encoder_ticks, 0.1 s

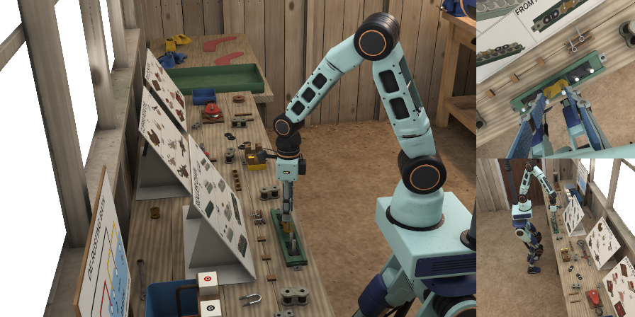R joints 12 17 -20 130 11 35 -25, 339 -182 99, 1 0 -100, -27 -96 0, 47. Torso joints 377. Base. Camera 602 1206 1007, -8 -88 -46, -99 10 -3
2189,2240,1818,3523,2169,2444,1765,47,377,0,0,2048

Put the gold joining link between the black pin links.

2215,2240,1830,3527,2196,2439,1727,40,377,0,0,2048
